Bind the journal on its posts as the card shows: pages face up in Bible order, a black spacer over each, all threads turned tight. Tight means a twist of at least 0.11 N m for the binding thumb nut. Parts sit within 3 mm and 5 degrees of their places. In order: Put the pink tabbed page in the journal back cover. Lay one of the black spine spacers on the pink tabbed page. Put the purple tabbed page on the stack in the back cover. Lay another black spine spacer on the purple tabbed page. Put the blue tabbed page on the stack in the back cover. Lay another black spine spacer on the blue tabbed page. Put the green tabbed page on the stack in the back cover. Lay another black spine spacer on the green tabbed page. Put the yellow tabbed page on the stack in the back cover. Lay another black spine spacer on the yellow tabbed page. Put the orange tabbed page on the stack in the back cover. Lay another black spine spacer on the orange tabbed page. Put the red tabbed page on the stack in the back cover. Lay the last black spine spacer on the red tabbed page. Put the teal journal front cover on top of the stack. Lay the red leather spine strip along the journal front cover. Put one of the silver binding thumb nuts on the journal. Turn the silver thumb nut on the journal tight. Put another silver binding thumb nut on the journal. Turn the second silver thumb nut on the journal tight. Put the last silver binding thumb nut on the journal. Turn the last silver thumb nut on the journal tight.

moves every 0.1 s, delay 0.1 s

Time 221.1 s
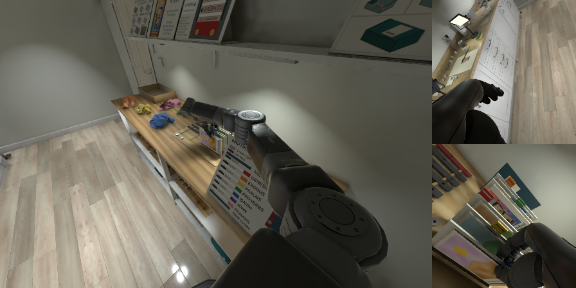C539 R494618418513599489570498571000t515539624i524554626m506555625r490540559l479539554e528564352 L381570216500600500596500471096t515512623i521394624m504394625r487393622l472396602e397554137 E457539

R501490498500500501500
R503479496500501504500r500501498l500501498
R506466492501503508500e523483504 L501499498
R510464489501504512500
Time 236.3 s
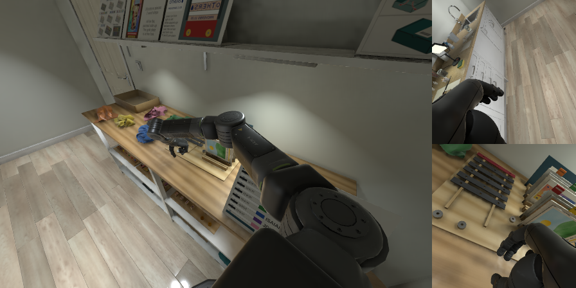C538 R450630392485599497568512573028t515526624i523568626m507569625r490541566l479539559e512564351 L382570216500600500596500471096t515512623i521394624m504394625r487393622l472396602e393554141 E457539

B556509469
B552509471
B547508474
B542506477
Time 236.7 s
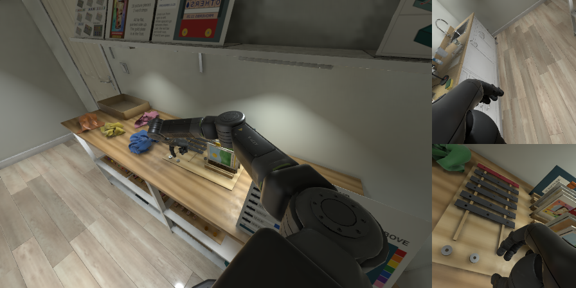C539 R450631392485599497568512573028t515526624i523568626m507569625r490541566l479539559e514564348 L382570216500600500596500471096t515512623i521394624m504394625r487393622l472396602e398554137 E457539

B534505482
B526505486
B518503490
B509501495
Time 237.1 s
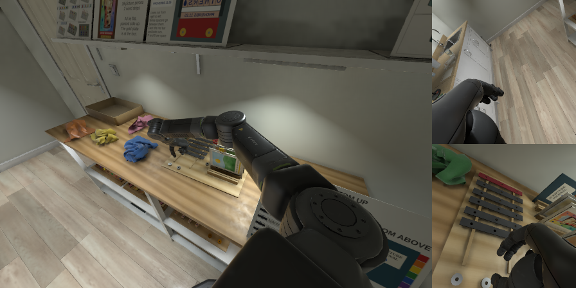C539 R451631392485599497568512573028t515526624i523568626m507569625r490541566l479539559e514564348 L382570216500600500596500471096t515512623i521394624m504394625r487393622l472396602e398554136 E457539

hold
hold
hold
hold
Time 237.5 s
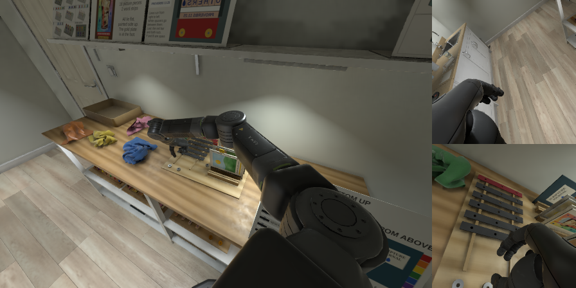C538 R450630392485599497568512573028t515526624i523568626m507569625r490541566l479539559e514564349 L382569216500600500596500471096t515512623i521394624m504394625r487393622l472396602e398554137 E457539

hold
hold
hold
hold
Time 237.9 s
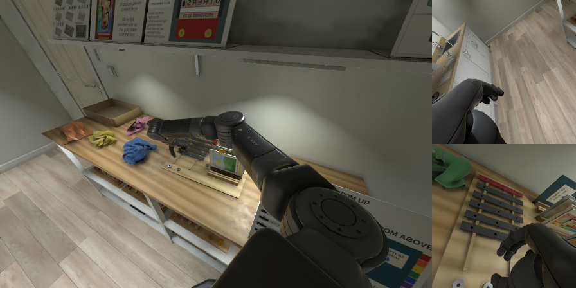C539 R450630392485599497568512573028t515526624i523568626m507569625r490541566l479539559e513564348 L382570216500600500596500471096t515512623i521394624m504394625r487393622l472396602e397554137 E457539

R502499500
R505498505
R508498512500498499500
R512502519501493497500
